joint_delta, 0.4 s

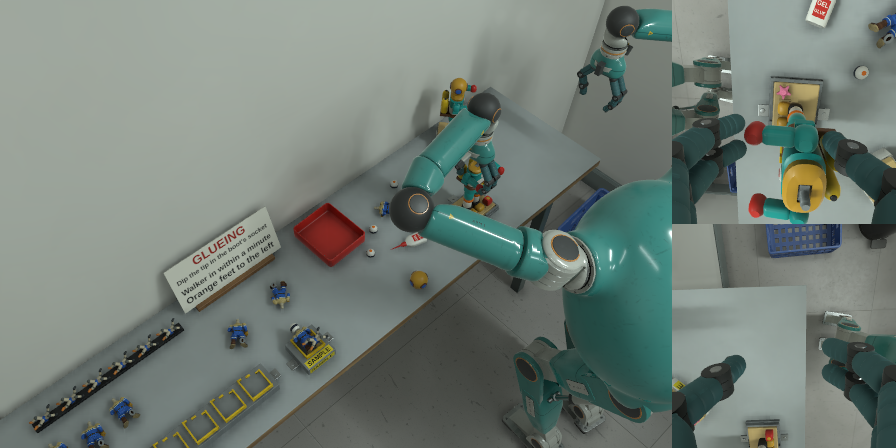R joints 147 87 -85 115 -59 101 53, 419 -237 238, -1 -2 -100, -99 -15 1, 61, tips 0 -40 146, 12 38 147, -12 39 147. L joints 131 78 -71 120 -64 97 83, 414 174 186, -1 -2 -100, 99 15 -2, 61, tips 0 40 146, 12 -39 147, -12 -38 147. Torso joints 339. Base. Camera -356 1027 1475, 52 -31 -80, -54 -84 -3

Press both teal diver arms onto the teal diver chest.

R499438513499509480536494t500502500i500498499m500498500 L513508534497528540384501t500500500i500500500m500500500 B500500500
